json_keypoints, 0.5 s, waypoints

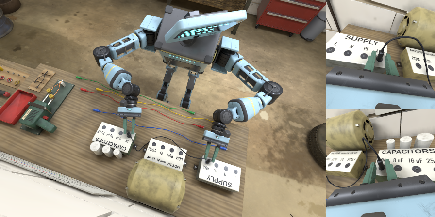R 720 -120 986, 87 28 -40, 30 -95 -1, 26. L 715 287 986, 91 0 -40, -1 -100 -1, 26. Base. Camera 956 83 1777, -46 -9 -88, -32 95 7
{"right": {"points": [615.5, -153.4, 1033.7, 713.2, -98.0, 985.8, 727.1, -141.8, 985.5]}, "left": {"points": [604.8, 287.1, 1034.9, 714.4, 263.9, 986.2, 714.7, 309.8, 986.6]}, "base": [0.0, 0.0, 0.000]}

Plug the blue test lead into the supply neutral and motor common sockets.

{"right": {"points": [571.3, -204.9, 1118.1, 641.8, -150.2, 1034.2, 667.3, -191.0, 1043.3]}, "left": {"points": [574.2, 298.3, 1086.2, 652.5, 266.6, 997.5, 669.5, 310.6, 1010.3]}}
